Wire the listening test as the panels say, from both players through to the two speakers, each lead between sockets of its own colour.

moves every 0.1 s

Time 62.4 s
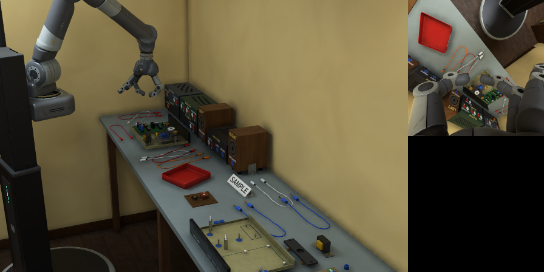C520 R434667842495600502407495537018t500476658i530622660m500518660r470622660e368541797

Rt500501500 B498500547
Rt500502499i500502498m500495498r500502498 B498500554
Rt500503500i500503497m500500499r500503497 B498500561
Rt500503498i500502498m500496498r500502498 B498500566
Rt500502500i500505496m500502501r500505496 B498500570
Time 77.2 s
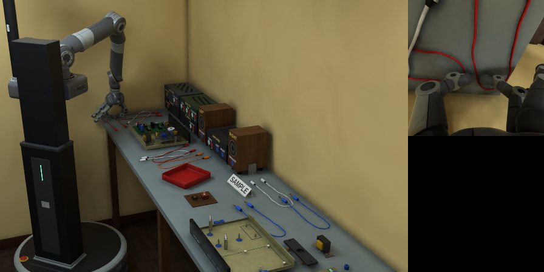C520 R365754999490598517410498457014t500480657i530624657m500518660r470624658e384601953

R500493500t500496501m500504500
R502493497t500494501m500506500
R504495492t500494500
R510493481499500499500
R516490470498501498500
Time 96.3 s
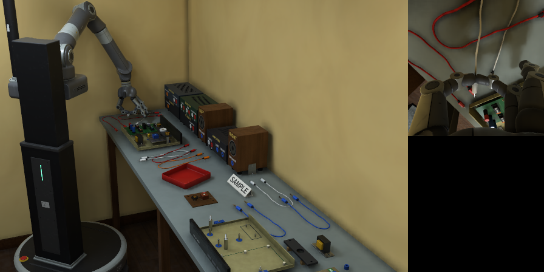C520 R392741996506600500599494489000t500487658i530599674m500508660r470599675e342590967

R506451505500481500500
R510438506499470500500m500494497r500499500
R514430507499461500500i500499501m500493496r500498501
R516427508499457501500t500505497i500498501m500492495r500497501
R516428508499457501500t500506497m500490495e509462464
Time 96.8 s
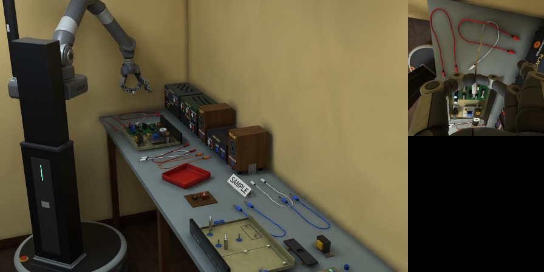C520 R398705999505600504585493552000t500487658i530596675m500508660r470596676e344567952

R515427508499456500500t500507496i500498501m500489494e508467465
R514427509499456500500m500488493e509472465
R515427509499456501500t500508496r500499500e510477468
R516428508499457501500
R516428509499457500500
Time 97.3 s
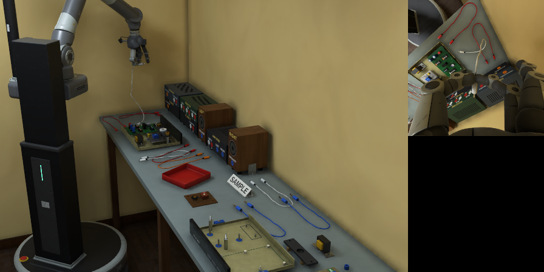C520 R406665999501600506519494598000t500487658i530595676m500508661r470594676e349551933

R514429509499458500500
R513429508499463501500
R511428506500469501500
R507428504500480501500
R503429502499490500500
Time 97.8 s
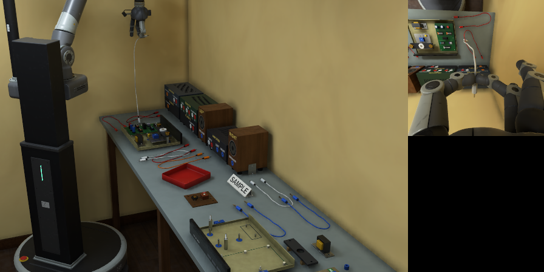C520 R411626999498600506464494593000t500487658i530595676m500508661r470594676e353548925

R501437502
R500450502
R501468501
R501482501
R500493501500500501500
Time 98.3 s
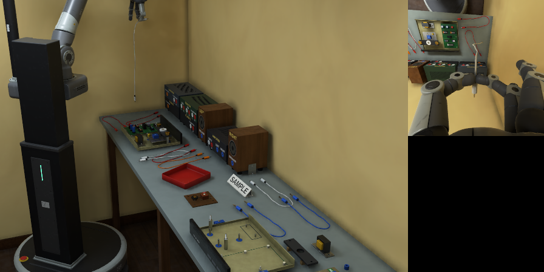C520 R412606999498600505463494593000t500487658i530595676m500508661r470594676e354548926

hold
R500500500
hold
hold
hold
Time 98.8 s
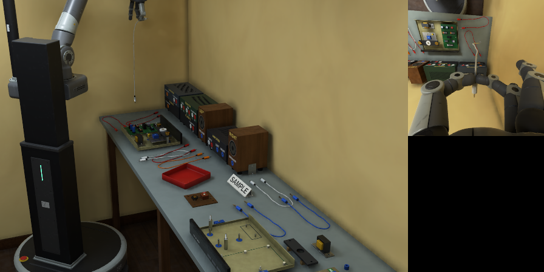C520 R411606999498600505463494593000t500487658i530595676m500508661r470594676e354548926

hold
hold
hold
hold
hold
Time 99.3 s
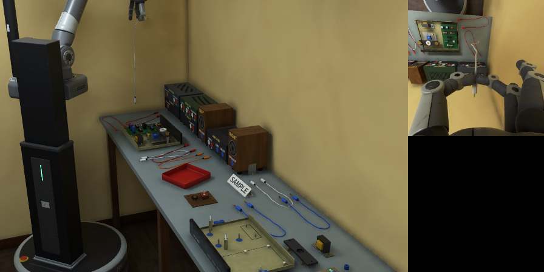C520 R411606999498600505463494593000t500487658i530595676m500508661r470594676e354548926

hold
hold
hold
hold
hold
